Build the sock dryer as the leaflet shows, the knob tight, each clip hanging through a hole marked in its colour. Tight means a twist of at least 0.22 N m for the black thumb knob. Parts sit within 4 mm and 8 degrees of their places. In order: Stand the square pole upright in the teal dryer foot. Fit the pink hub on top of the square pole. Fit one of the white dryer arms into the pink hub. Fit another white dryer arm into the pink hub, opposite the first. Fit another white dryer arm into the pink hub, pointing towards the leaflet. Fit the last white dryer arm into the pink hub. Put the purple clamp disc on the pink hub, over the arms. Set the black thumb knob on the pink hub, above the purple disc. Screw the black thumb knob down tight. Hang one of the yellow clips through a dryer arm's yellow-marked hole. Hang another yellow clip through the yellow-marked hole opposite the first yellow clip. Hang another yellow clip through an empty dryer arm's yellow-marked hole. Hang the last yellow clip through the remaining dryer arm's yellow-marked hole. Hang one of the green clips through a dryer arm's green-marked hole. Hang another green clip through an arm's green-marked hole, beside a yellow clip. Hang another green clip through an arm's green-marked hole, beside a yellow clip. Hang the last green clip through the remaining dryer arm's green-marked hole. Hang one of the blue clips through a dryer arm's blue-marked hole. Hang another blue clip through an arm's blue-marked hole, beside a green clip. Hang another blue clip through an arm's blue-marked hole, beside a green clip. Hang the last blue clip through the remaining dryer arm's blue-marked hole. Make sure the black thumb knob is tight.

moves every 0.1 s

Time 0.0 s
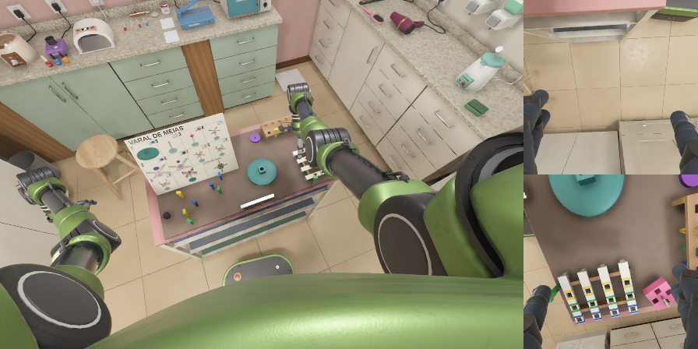C564 R538708392500600500478500598126t500425646i512574647m488574647e544622328 L333708301500600500522500402126t500575645i512426647m488426647e397635267

R501499498 L501499499
R507505499502501501500
R516515499505501501500
R528525498507503502500
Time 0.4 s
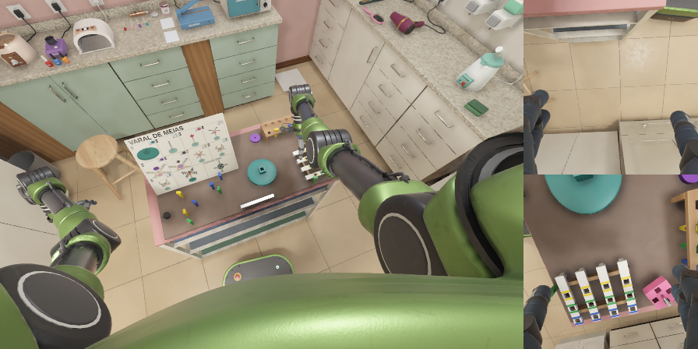C564 R539709392500600502479498598126t500425646i512574647m488574647e545622328 L333708301500600500522500402126t500575645i512426647m488426647e398634267

R538530495508504503500
R541528494507504503500
R540524491506504503500
R530515493
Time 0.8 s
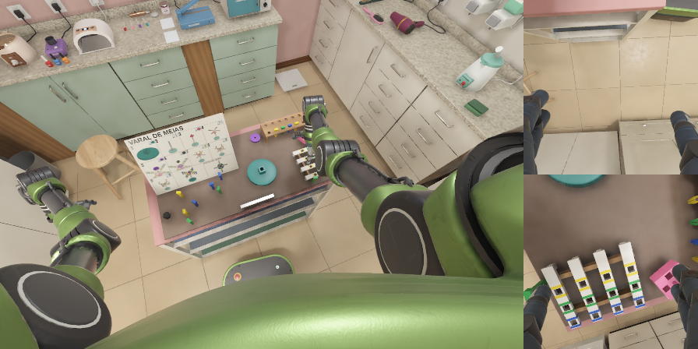C564 R552719391496599510483490598126t500425646i512574647m488574647e551627323 L333708301500600500522500402126t500575645i512426647m488426647e397634267

R518508494
R507503497501501500500
hold
hold
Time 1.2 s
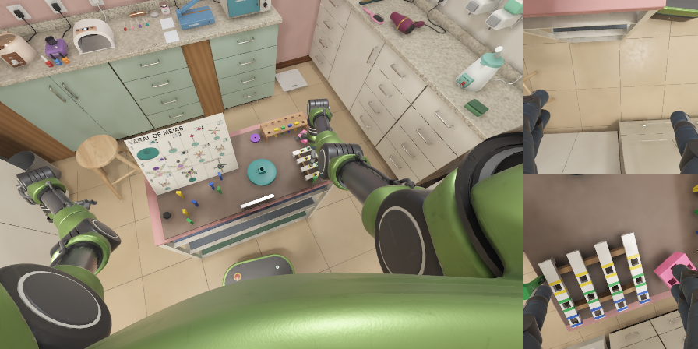C564 R555721390496599511485488598126t500425646i512574647m488574647e553629322 L333708301500600500522500402126t500575645i512426647m488426647e397634268

hold
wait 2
R501498497
R502498497
hold
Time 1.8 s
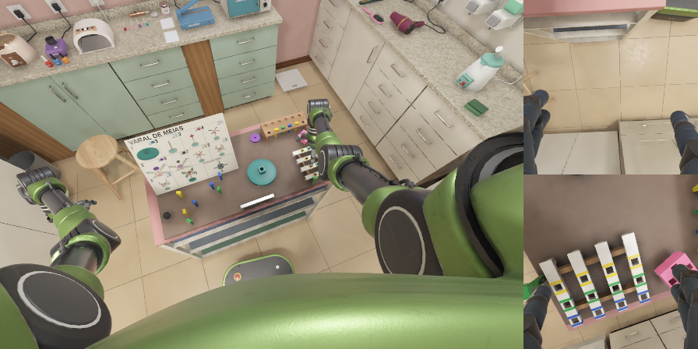C564 R555720390496599511485488598126t500425646i512574647m488574647e553629321 L333708301500600500522500402126t500575645i512426647m488426647e397634267

hold
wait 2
B498497507
B496491518
B493484532
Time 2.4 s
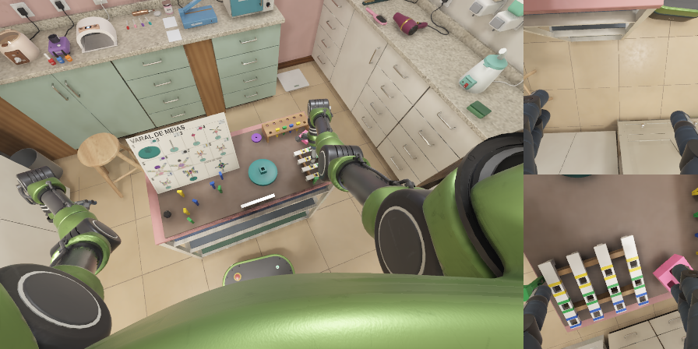C564 R556721390496599511485489598126t500425646i512574647m488574647e554630320 L333708301500600500522500402126t500575645i512426647m488426647e398634267

R502498497 B490477544
B487471556
B485466565
B484463572
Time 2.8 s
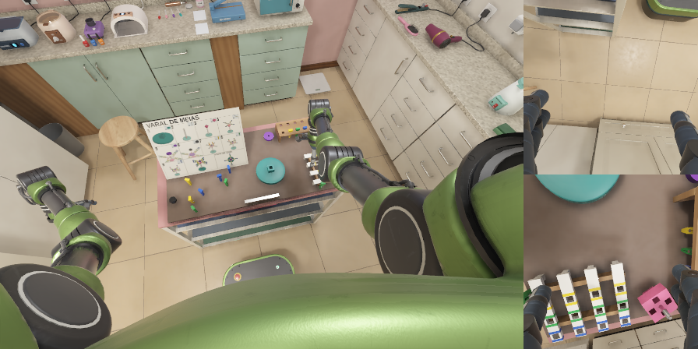C564 R556720390496599511485488598126t500425646i512574647m488574647e554630321 L334708301500600500522500402126t500575645i512426647m488426647e399635264

B484461577
B484459581
B484459581
B483460579
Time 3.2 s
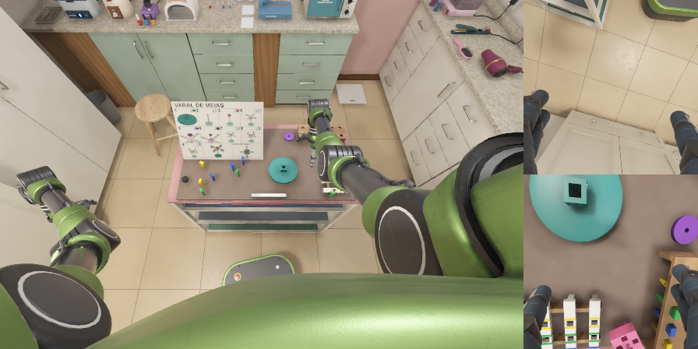C564 R555720390496599511485488598126t500425646i512574647m488574647e553630321 L333708301500600500522500402126t500575645i512426647m488426647e397634268

B484462574
B485466567
B488470558
B490476547
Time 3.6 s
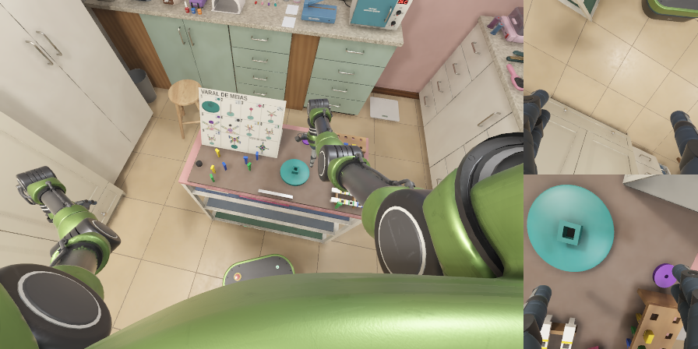C564 R555720390496599511485488598126t500425646i512574647m488574647e552630321 L333707302500600500522500402126t500575645i512426647m488426647e396634268

B492482536
B495490522
B498496510
hold
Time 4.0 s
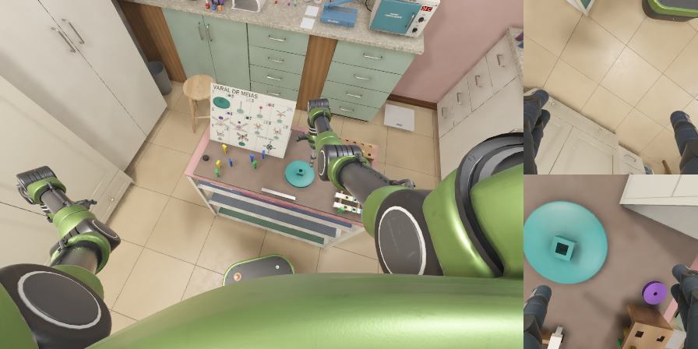C564 R555720390496599511485488598126t500425646i512574647m488574647e552630321 L332707301500600500522500402126t500575645i512426647m488426647e396634268

hold
hold
hold
hold
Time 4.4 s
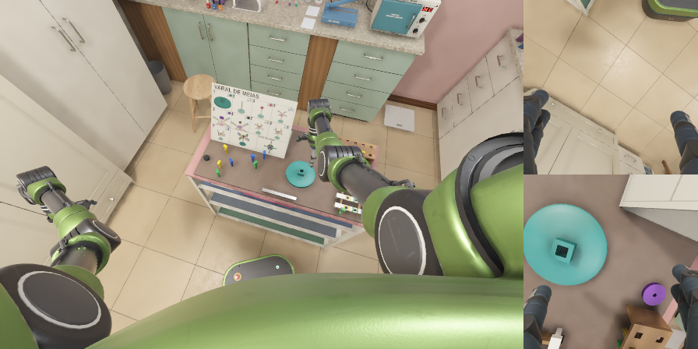C564 R556720390496599511485488598126t500425646i512574647m488574647e554630320 L333708301500600500522500402126t500575645i512426647m488426647e398634267

hold
hold
hold
R499500498t500501500i500499500m500499500
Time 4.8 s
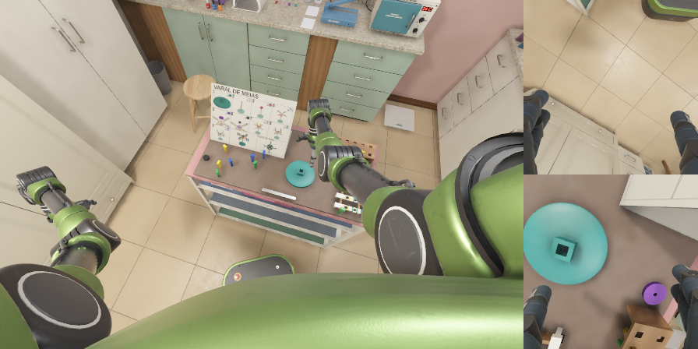C564 R555720390496599511485488598126t500425646i512574647m488574647e553630320 L333708301500600500522500402126t500575645i512426647m488426647e397634268

R495503493500502500500t500509500i500491500m500491500
R489508487500504500500t500512500i500488500m500488500
R485511482500506500500t500511500i500489500m500489500
R483513480499506500500t500510499i500490499m500490499
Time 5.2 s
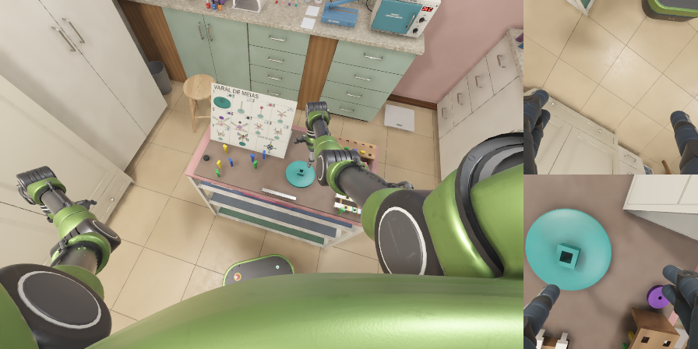C564 R553722387497599511488489599109t500436646i512562647m488562647e552632318 L333708301500600500522500402126t500575645i512426647m488426647e397634267

R482512480499507500500t500511500i500489500m500489500
R482512480499506500500t500511500i500489500m500489500
R482512479499507500500t500512500i500488500m500488500
R482512479500507500500t500511500i500489500m500489500
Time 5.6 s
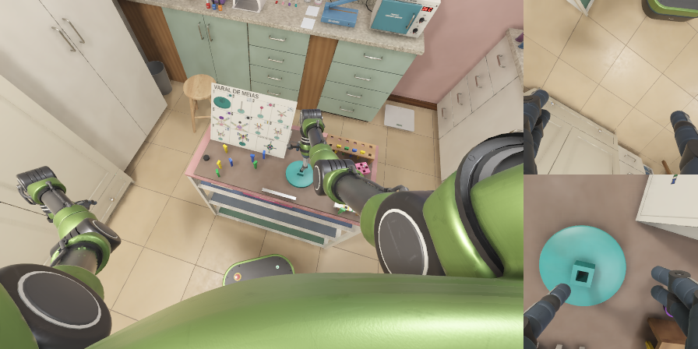C564 R547726381498599510495490599084t500449646i512550647m488550647e550636313 L333708301500600500522500402126t500575645i512426647m488426647e397634268

R482511479500507501500t500511500i500489500m500489500
R482511479500507501500t500511500i500488500m500488500
R482510478499506501500t500512500i500488500m500488500
R482510478499506500500t500512500i500488500m500488500
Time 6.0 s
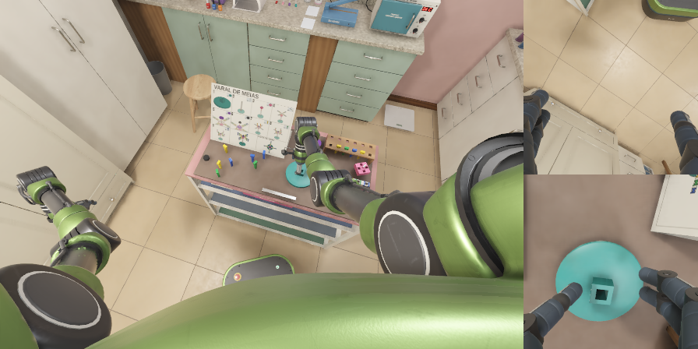C564 R541730375498599510503490599058t500462646i512537647m488537647e548641306 L333708301500600500522500402126t500575645i512426647m488426647e397634268

R482509478499506500500t500512500i500488500m500488500
R483509478499507500500t500508498i500494499m500494499
R483509478499507500500t500503500i500497500m500497500
R483508477499507500500t500507499i500495499m500495499
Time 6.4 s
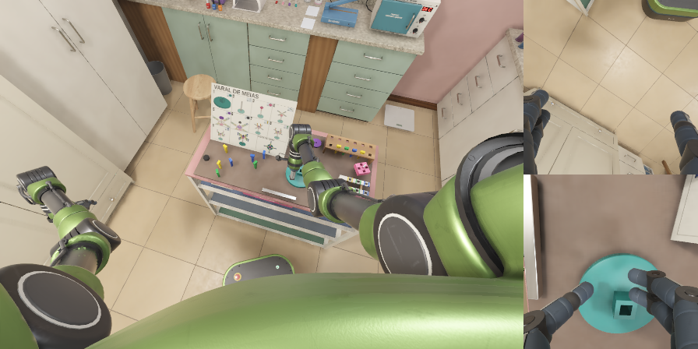C564 R535733368499600509510491599037t500473645i512527646m488527646e547644301 L333708301500600500522500402126t500575645i512426647m488426647e397634268

R483507477499506500500t500515496i500488497m500488497
R483506476499506501500t500503499i500497499m500497499
R483505476499506501500t500496501i500502501m500502501
R483504475499506501500
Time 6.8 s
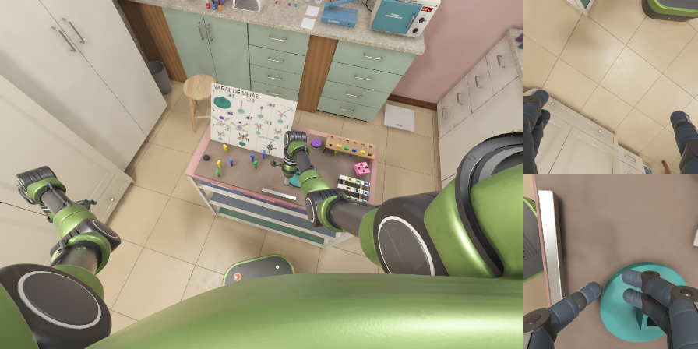C564 R529736361500600508517492598025t500479644i512521645m488521645e546647294 L333708301500600500522500402126t500575645i512426647m488426647e397634268

R484503475498506501500
R485501475497506501500
R486499474496506501500
R486497474496506500500
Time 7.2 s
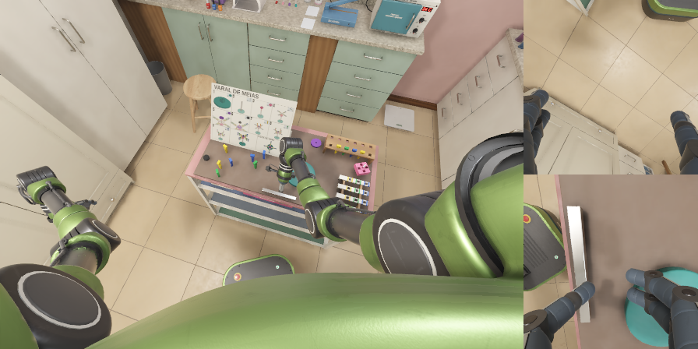C564 R524736353500600505523495597033t500474645i512525647m488525647e545649288 L333708301500600500522500402126t500575645i512426647m488426647e397634268

R487495474496505500500
R488495475496504500500
R492496482497503500500
hold
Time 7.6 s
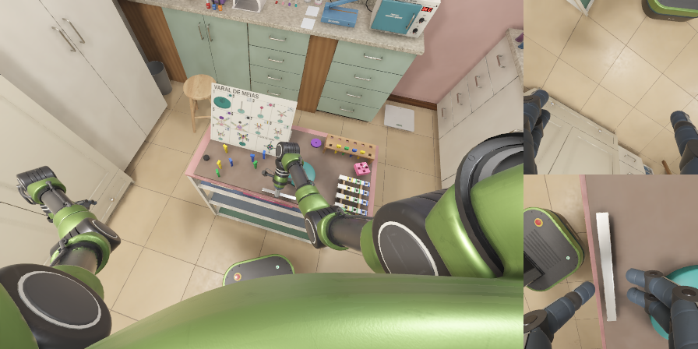C564 R520735345500600501528499596033t500474645i512525647m488525647e545651282 L333708301500600500522500402126t500575645i512426647m488426647e397634268

R499498496
hold
hold
hold
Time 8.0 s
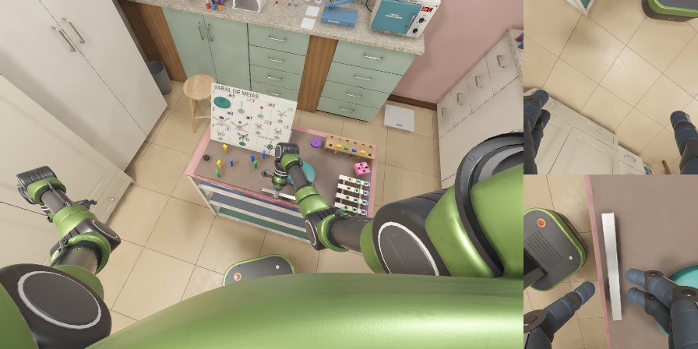C564 R519735345500600500529500596033t500474645i512525647m488525647e545651282 L333708301500600500522500402126t500575645i512426647m488426647e397634268

hold
hold
R501500500
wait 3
R501509500500499501500
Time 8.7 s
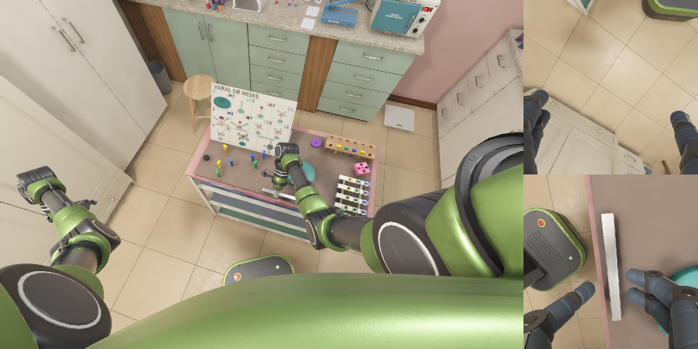C564 R519735345500600500529500596033t500474645i512525647m488525647e545651282 L333708301500600500522500402126t500575645i512426647m488426647e397634268

R501519501500498501500
R502525502
R502524502
R501522501
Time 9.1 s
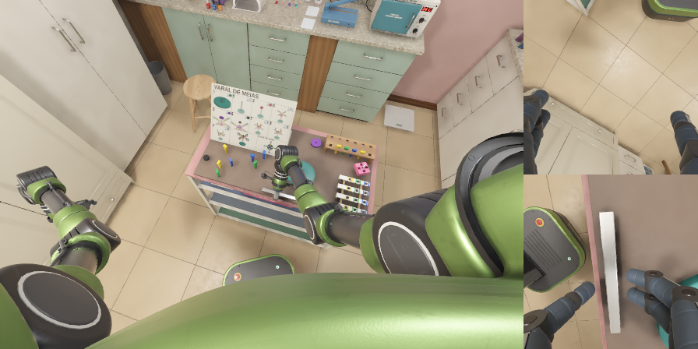C564 R519741345500600500527500596033t500474645i512525647m488525647e544650286 L333708301500600500522500402126t500575645i512426647m488426647e397634268

R501519500t500504500i500495500m500495500
R501513499t500505500
R501507499i500495500m500495500
R501503499t500505500i500495500m500495500
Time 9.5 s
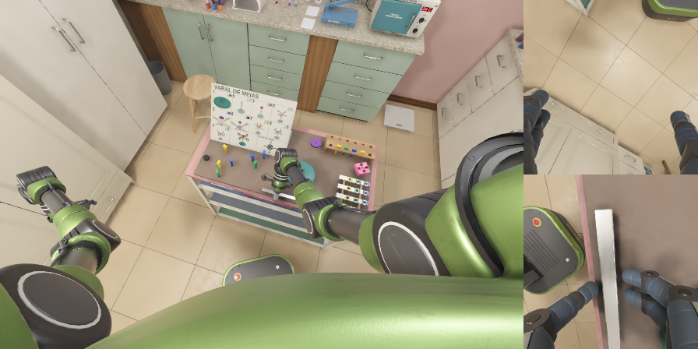C564 R519746346500600500527500596025t500478645i512521647m488521647e544648289 L333708301500600500522500402126t500575645i512426647m488426647e397634268

R501502498t500505500i500495500m500495500
R501501499t500505500i500495500m500495500
R501501499t500505500i500494500m500494500
R501501499t500505500i500494500m500494500
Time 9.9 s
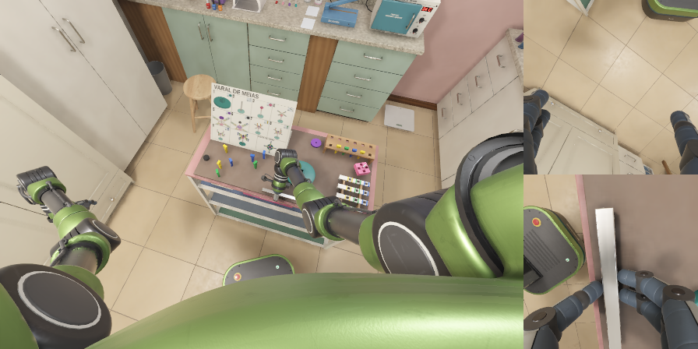C564 R519747345500600500527500596015t500484645i512515647m488515647e543648289 L333708301500600500522500402126t500575645i512426647m488426647e397634268

R501501499t500500501i500499500m500494500
R501501499t500505498i500495498m500496498
R501501499499501500500t500515493i500488495m500489495
R501501499499502500500t500525487i500481491m500482491
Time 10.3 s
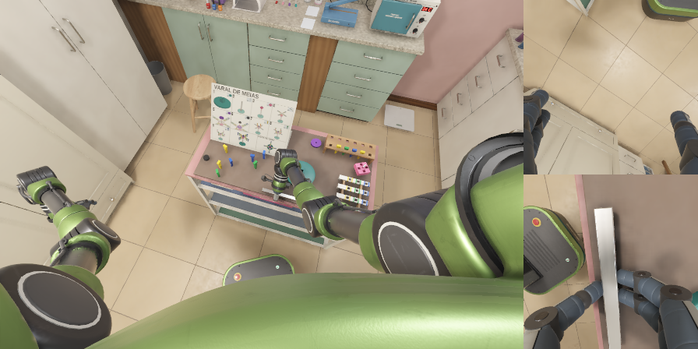C564 R519747345500600500528500596011t500485645i512514647m488513647e543648290 L333708301500600500522500402126t500575645i512426647m488426647e397634268

Rt500525486i500480490m500480490
R501500499500502500500i500479490
R501499499500502500500
R501492499t500523488m500479490
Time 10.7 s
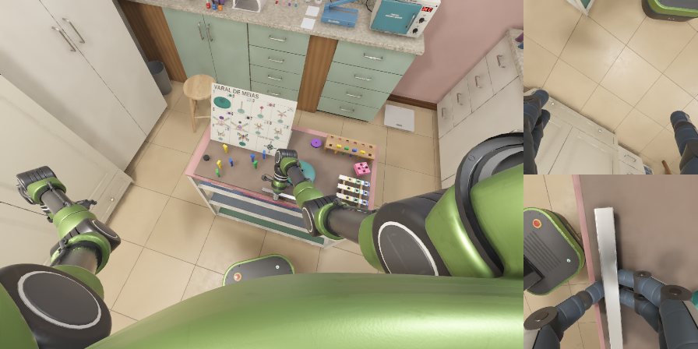C564 R519747345500600499530501595010t500487644i512513646m488513646e543648290 L333708301500600500522500402126t500575645i512426647m488426647e397634268

R501485499
R501479499
R501478499500499500500
R501483499
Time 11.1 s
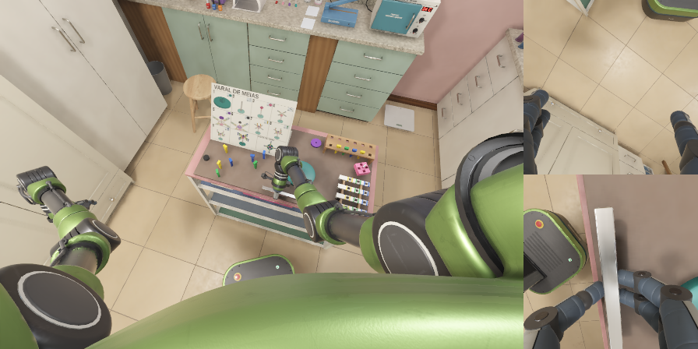C564 R519741345500600500530501595010t500487644i512513646m488513646e544649287 L333708301500600500522500402126t500575645i512426647m488426647e397634268

hold
hold
hold
hold
R505492509504503505500
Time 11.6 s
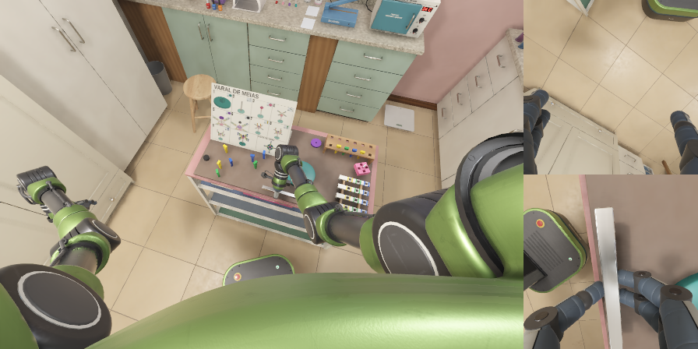C564 R519740345500600499530501596010t500487644i512513646m488513646e544650286 L333708301500600500522500402126t500575645i512426647m488426647e397634268

R508484519508506509500
R510477529512509513500
R511474534514510516500
R511473536515510517500
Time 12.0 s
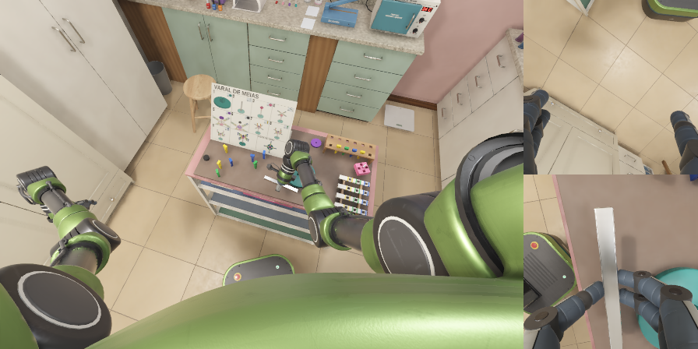C564 R522733355486598512538494592010t500487644i512513646m488513646e547651283 L333708301500600500522500402126t500575645i512426647m488426647e397634268

R510473538516510518500
R509474538516509518500
R510476537517509518500
R511478537517508518500
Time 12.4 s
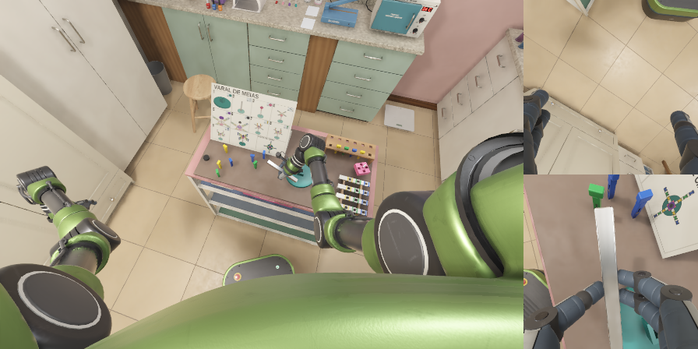C564 R524725367470590531550487586010t500487644i512513646m488513646e551651281 L333708301500600500522500402126t500575645i512426647m488426647e397634268

R513480536517508518500
R515482535517508517500
R517485533517509517500
R520488531517510517500
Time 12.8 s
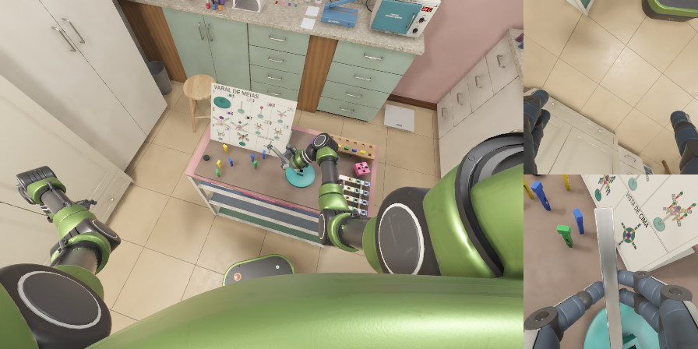C564 R528719379457576550560483578010t500487644i512513646m488513646e554651282 L333708301500600500522500402126t500575645i512426647m488426647e397634268

R523490528517510517500
R525492525517511516500
R527494521517512516500
R527497517516513515500
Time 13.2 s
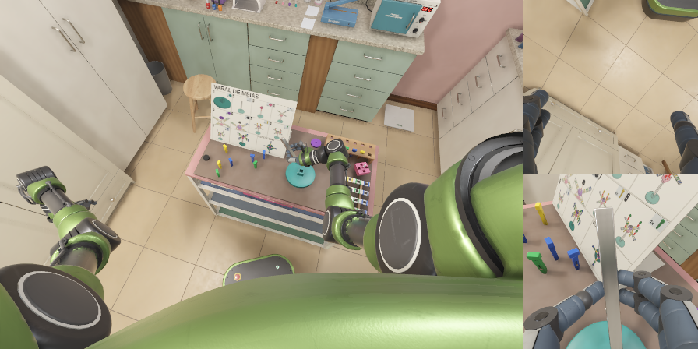C564 R535717388452557567572481567010t500487644i512513646m488513646e557651283 L333708301500600500522500402126t500575645i512426647m488426647e397634268

R527498513516514515500
R527499509516515513500
R526500506516515513500
R524500502516516512500
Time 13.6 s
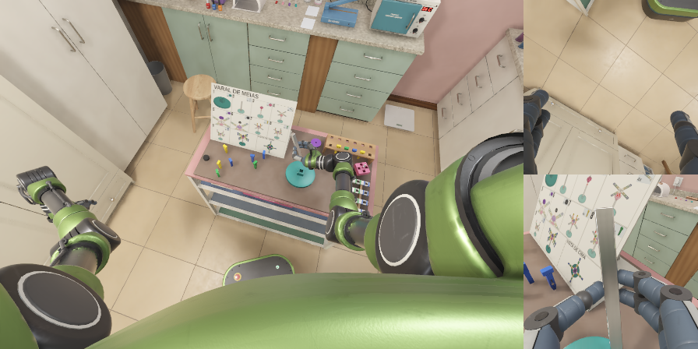C564 R542716391456539581583483554010t500487644i512513646m488513646e559651282 L333708301500600500522500402126t500575645i512426647m488426647e397634268

R521499500516517511500t500522489
R518499497516518510500
R516498495516519509500
R514497492515519508500
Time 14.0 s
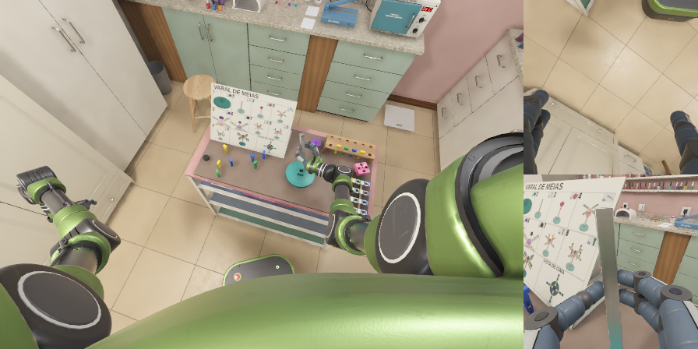C564 R549715391471517594594486531010t500487644i512513646m488513646e559651280 L333708301500600500522500402126t500575645i512426647m488426647e397634268

R511496490514520507500
R509496488513521506500
R506496485512522506500
R504496481511523506500
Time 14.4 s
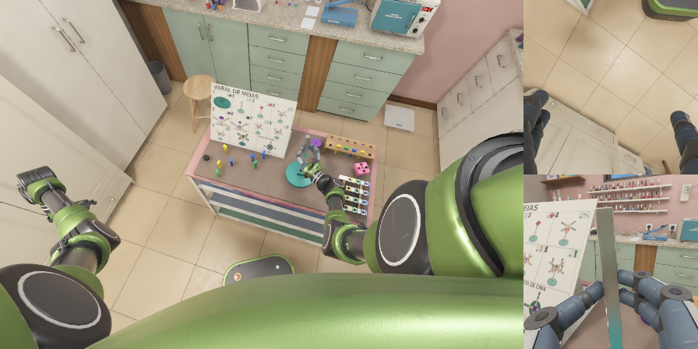C564 R552714388493502600599490507010t500487644i512513646m488513646e556653273 L333708301500600500522500402126t500575645i512426647m488426647e397634268

R500497477510523505500
R496499470507524505500
R492502465503524506500
R489505462499522506500
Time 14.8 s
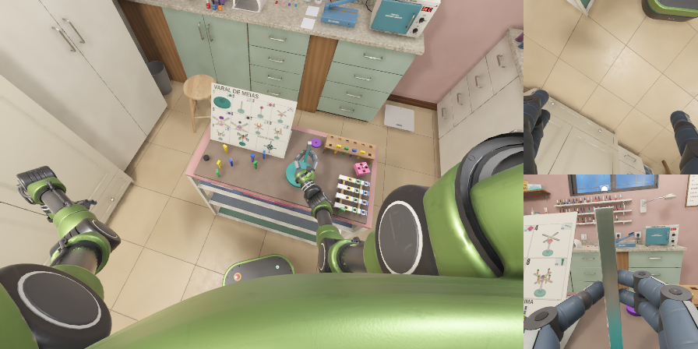C564 R551713379519495598598496481010t500487644i512513646m488513646e552654262 L333708301500600500522500402126t500575645i512426647m488426647e397634268

R487507463496518506500
R490506472
R495504484498506503500
hold
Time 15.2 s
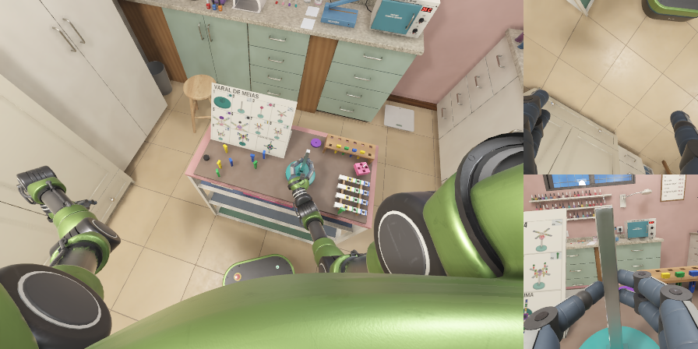C564 R548715371532499595595499468010t500487644i512513646m488513646e552654252 L333708302500600500522500402126t500575645i512426647m488426647e397634269

hold
hold
hold
R501500499500500500500
R501502499
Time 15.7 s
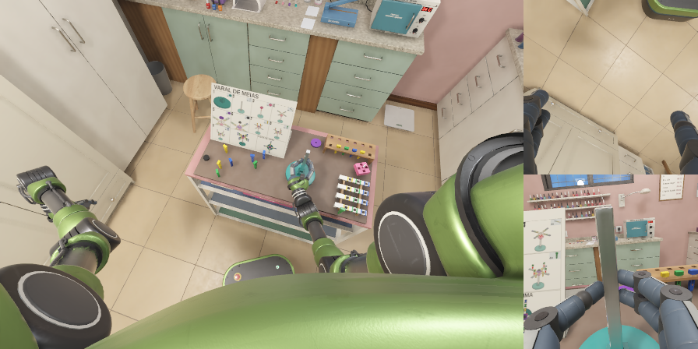C564 R548715371532499595595499468010t500487644i512513646m488513646e552654252 L333708302500600500522500402126t500575645i512426647m488426647e397634268

R501505499499501500500t500522490m500478489
R501506500
R501507500499502500500
R501507500
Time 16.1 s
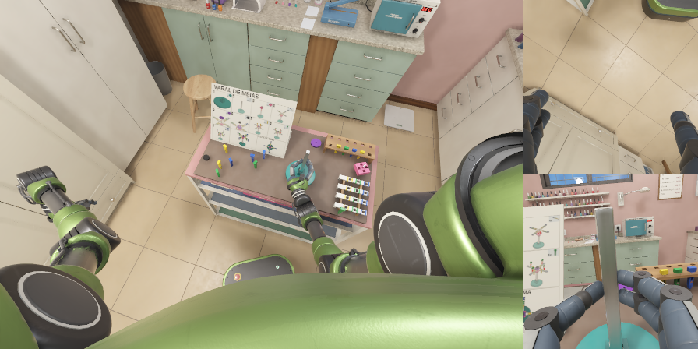C564 R548717371533500594594499467010t500486645i512513646m488513646e552654253 L333708302500600500522500402126t500575645i512426647m488426647e397634268

R501507500
R501506499
R501507499
R501507499
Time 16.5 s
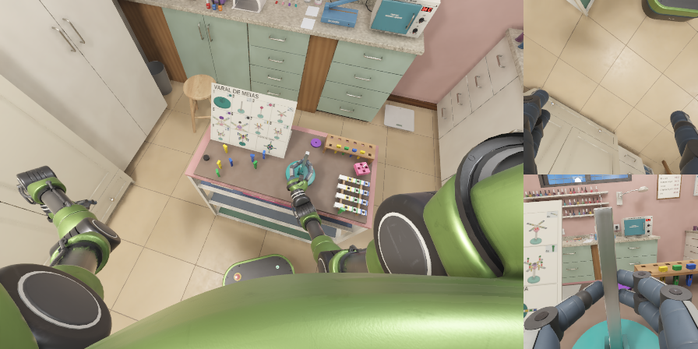C564 R548719371534500594594499466010t500486645i512513646m488513646e552654256 L333708302500600500522500402126t500575645i512426647m488426647e397634268

R501507499
R501507500
R501507500
R501507499
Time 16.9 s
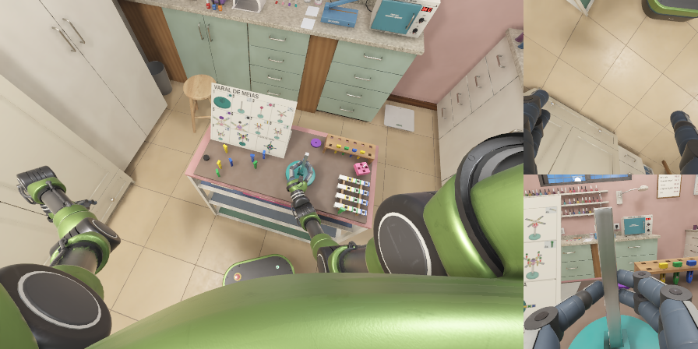C564 R549722371534500594594499466010t500486645i512513646m488513646e551654259 L333708302500600500522500402126t500575645i512426647m488426647e397634268

R501507499
R501507499
R501505500
R501503499
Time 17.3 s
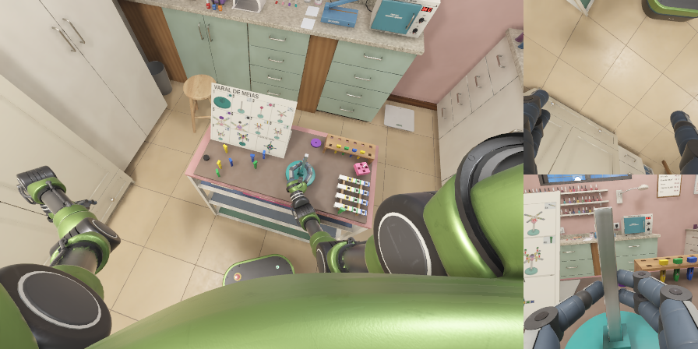C564 R548724371534500594594499466010t500486645i512513646m488513646e551654262 L333708302500600500522500402126t500575645i512426647m488426647e397634268

hold
hold
hold
hold
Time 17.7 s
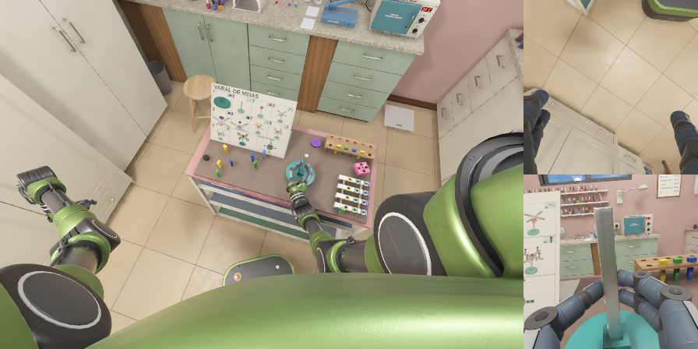C564 R549724371534500594594499466010t500486645i512513646m488513646e551654262 L333708302500600500522500402126t500575645i512426647m488426647e397634269

Rt500512496i500489496m500489496
R500501498t500499500i500499500m500499500
Rt500499500i500501500m500501500
R499501496
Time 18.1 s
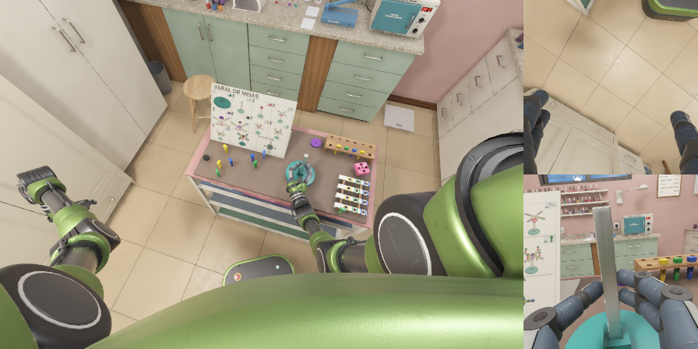C564 R548724371534500594594499466014t500484645i512515647m488515647e551654262 L333708302500600500522500402126t500575645i512426647m488426647e397634268

R496501487500499500500t500500499i500501499m500501499
R488500478500498501500t500498500i500502500m500502500
R472501477498492503500t500488500i500513500m500512500
R456500483496486506500t500478500i500521500m500522499
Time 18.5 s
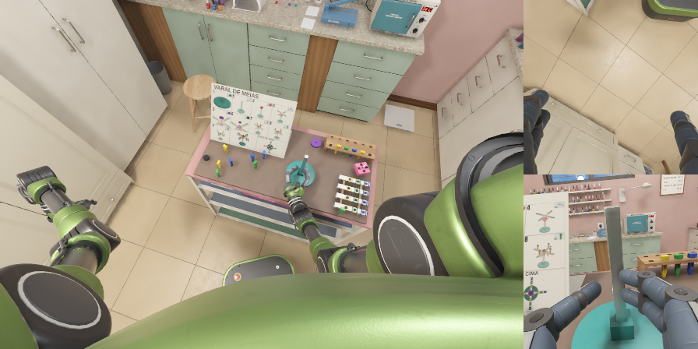C564 R543725365530502595595500470025t500478645i512521647m488521647e552654257 L333708302500600500522500402126t500575645i512426647m488426647e397634268

R444497493494481508500t500473501i500526500m500526500
R440492502493479511500t500479500i500522500m500522500
R443482513493480513500
R451471523493482516500
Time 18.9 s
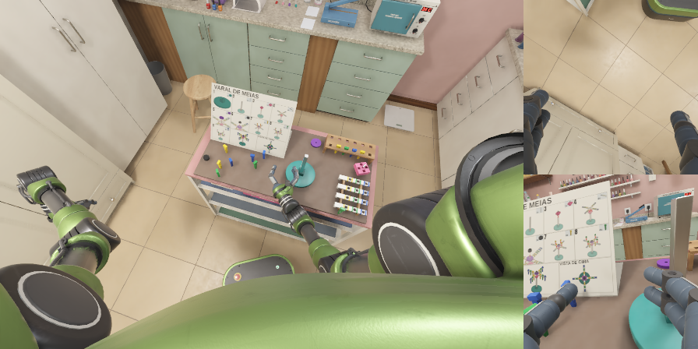C564 R526723366511510599599508488072t500455645i512544647m488544647e553654254 L333708302500600500522500402126t500575645i512426647m488426647e397634269

R467459533494485517500
R483451540494489517500
R503446544495494516500
R518446546495498515500
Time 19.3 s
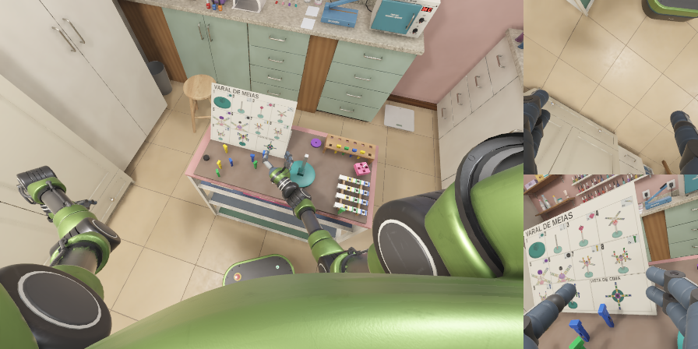C564 R518707379494518598596528501075t500453645i512546647m488546647e552654254 L333708302500600500522500402126t500575645i512426647m488426647e397634268

R532448544495501513500
R542452541495503511500
R551457536493505510500
R558462532492506509500
